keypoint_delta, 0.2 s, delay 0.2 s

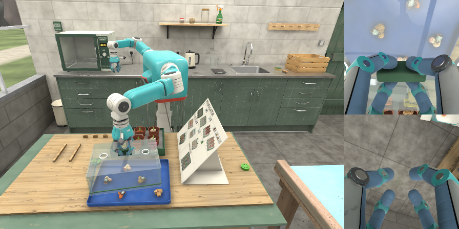R -488 446 1744, 0 100 0, -30 1 -95, 30, tips 0 -22 123, 22 0 124, 0 22 123, -22 0 123. L -187 508 671, 1 100 0, -56 1 -83, 18, tips 0 17 122, 17 0 122, 0 -15 122, -15 0 122. Base. Camera 692, 1 45 90, 100 -2 0

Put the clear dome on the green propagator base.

R500500500498500496501500505t500500500i500500500m500500500r501500500 L501438540507499513492500488t500489494i482500490m499517491r515500492
